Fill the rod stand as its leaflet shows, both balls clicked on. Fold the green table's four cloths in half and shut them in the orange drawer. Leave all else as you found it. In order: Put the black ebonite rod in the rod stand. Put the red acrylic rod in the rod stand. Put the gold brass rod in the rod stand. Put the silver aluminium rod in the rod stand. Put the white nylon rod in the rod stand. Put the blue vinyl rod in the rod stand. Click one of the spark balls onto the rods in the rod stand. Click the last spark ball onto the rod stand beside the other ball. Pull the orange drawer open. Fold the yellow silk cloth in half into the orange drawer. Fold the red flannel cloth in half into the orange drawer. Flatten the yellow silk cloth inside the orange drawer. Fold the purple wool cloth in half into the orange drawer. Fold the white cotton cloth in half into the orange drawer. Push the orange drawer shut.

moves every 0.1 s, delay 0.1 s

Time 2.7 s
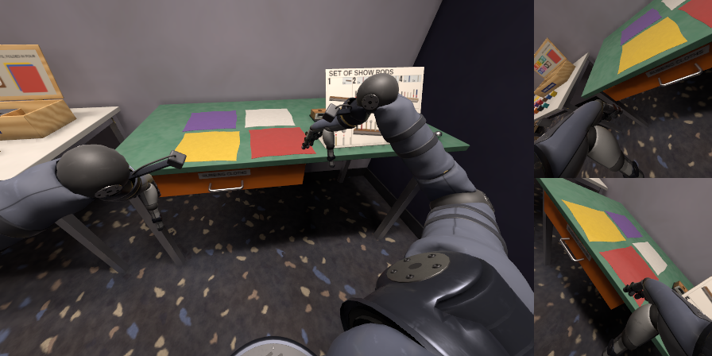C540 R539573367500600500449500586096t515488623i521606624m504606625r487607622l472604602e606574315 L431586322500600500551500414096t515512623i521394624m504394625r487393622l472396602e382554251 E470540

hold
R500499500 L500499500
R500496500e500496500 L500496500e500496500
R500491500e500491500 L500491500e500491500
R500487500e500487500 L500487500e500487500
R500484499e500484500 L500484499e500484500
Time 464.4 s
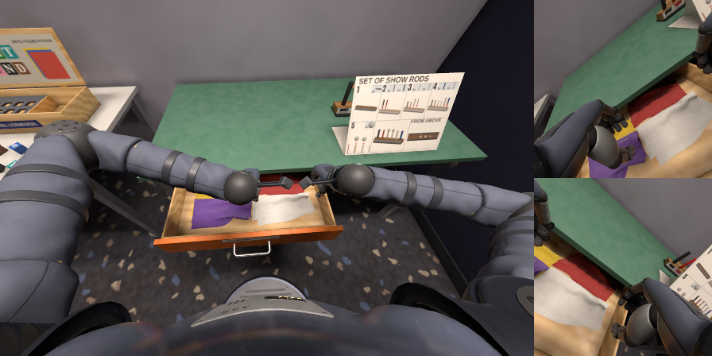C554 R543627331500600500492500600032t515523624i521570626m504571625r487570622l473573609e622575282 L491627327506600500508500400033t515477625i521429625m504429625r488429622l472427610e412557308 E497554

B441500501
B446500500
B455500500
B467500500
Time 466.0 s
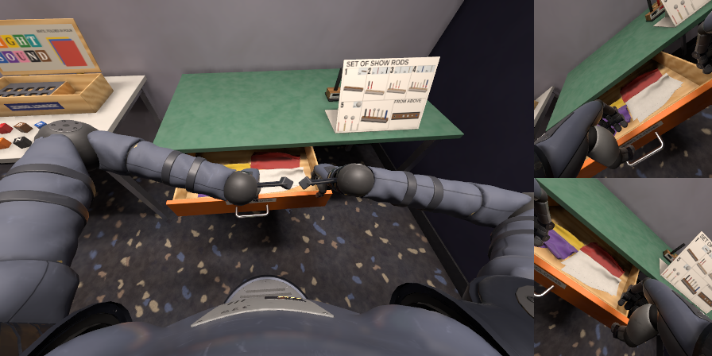C554 R543627331500600500492500600032t515523624i521570626m504571625r487570622l473573609e622575282 L491627327506600501508500400033t515477625i521429625m504429625r488429622l472427610e412557309 E497554

L498515495509500501500t501491499i500503500m500502500
L498522492512500502500t500498500i500499500m500500501
L498526491515500502500t500492499i500503500m500502500
L499528489516500502500t499503500i500501500e519527501
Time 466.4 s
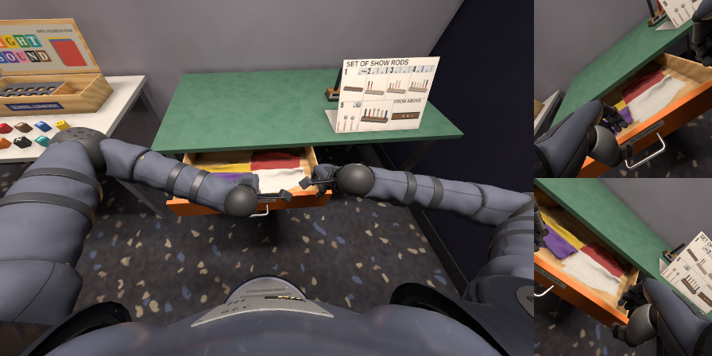C554 R543627331500600500492500600032t515523624i521570626m504571625r487570622l473573609e623575282 L490632326504599512508511401026t516472624i521431625m504430625r488431622l472429610e414562309 E497554

L498529489517499502500e521528500
L498528490517499502500t500505501
L498529490516500503500e516538491
L497529490516500503500e512543485
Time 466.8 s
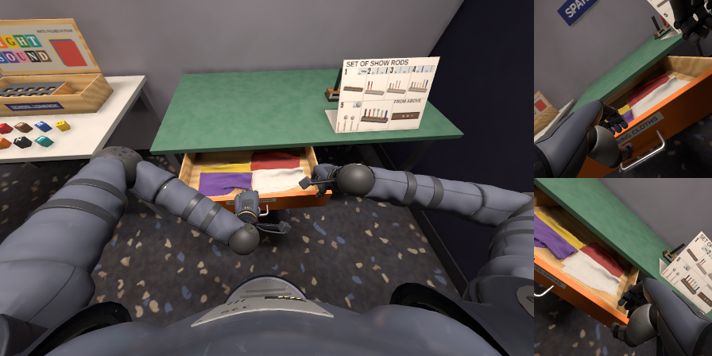C554 R543627331500600500492500600032t515523624i521570626m504571625r487570622l473573609e622575283 L489644322501594535507535407027t515474624i521432625m504432625r488431622l472429610e423575309 E497554

L497530491517500502500e509544481
L497531494516500502500e506543476
L498533498514500502500e502541473
L498532506510500501500e497534474
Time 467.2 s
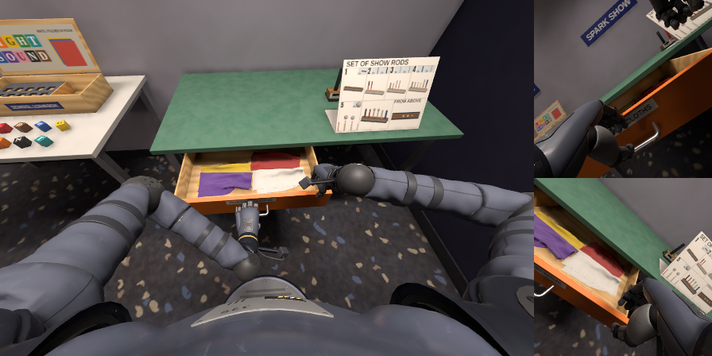C554 R543627331500600500492500600032t515523624i521570626m504571625r487570622l473573609e623575283 L488656320497582556505557418028t515475625i521432625m504432625r488431622l472429610e427593301 E497554

L498528513505500500500e494525477
L498521514502500500500e493517482
L498515512e494512487
L499508507500500500500e496506493
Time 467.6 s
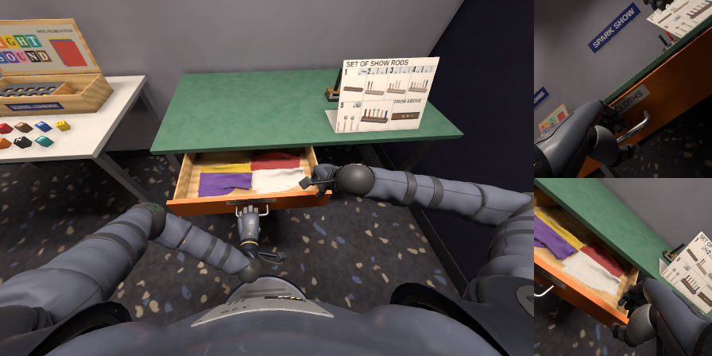C554 R543627331500600500492500600032t515523624i521570626m504571625r487570622l473573609e623575282 L488668324496576564505564424028t515475625i521432625m504432625r488431622l472429610e425605291 E497554

hold
hold
hold
Lt500494500i500504500m500505500r500505500l500505500
hold
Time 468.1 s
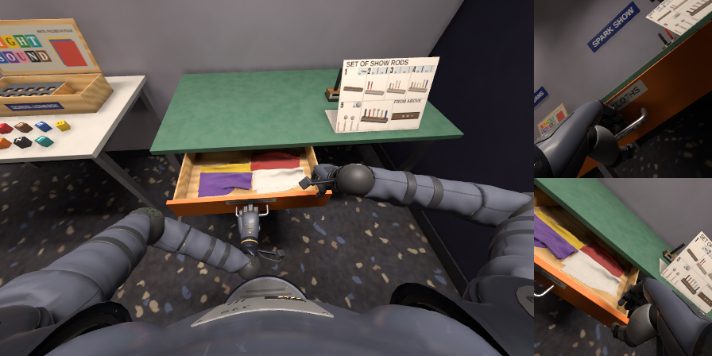C554 R543627331500600500492500600032t515523624i521570626m504571625r487570622l473573609e622575283 L487670326496576564505564424028t515475625i521432625m504432625r488431622l472429610e424606289 E497554

Lt500494500i500504500m500505500r500505500l500505500
Lt500495500i500504500m500505500r500505500l500506500
Lt500495500i500504500m500505500r500505500l500506500
Lt500495500i500504500m500505500r500505500l500506500
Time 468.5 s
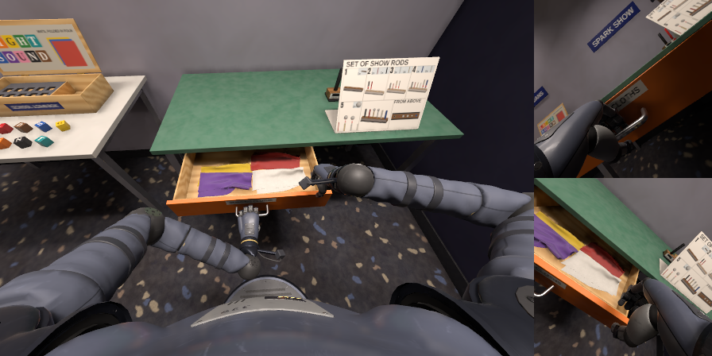C554 R543627331500600500492500600032t515523624i521570626m504571625r487570622l473573609e622575283 L487670326496577564505564424014t515467625i521438625m504439625r488439622l472437610e424606289 E497554

Lt500495500i500504500m500505500r500505500l501506500
Lt500495500i500504500m500505500r500505500l501506500
Lt500495500i500504500m500505500r500505500l501501499
Lt500495500i500504500m500505500r500505500
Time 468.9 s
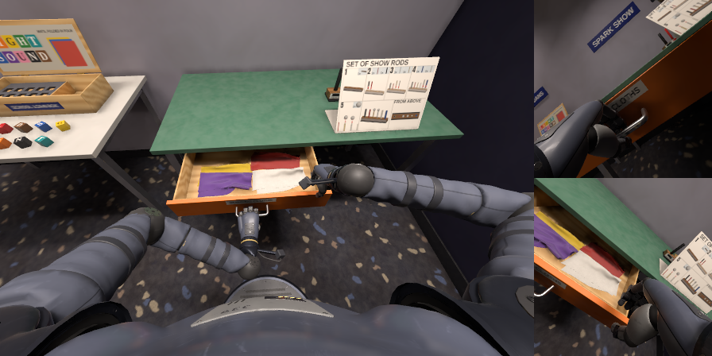C554 R543627331500600500492500600032t515523624i521570626m504571625r487570622l473573609e622575283 L487670326496576564505564424002t515461625i521443625m504445625r488445622l472443610e424606289 E497554

Lt500499499i500505500
Li500505500
Lt500495498i500501499l499500500
Lt501486496i499504498m500502499r500502499l499500500
Lt502479492i499508496m500504497r500503499l500501500
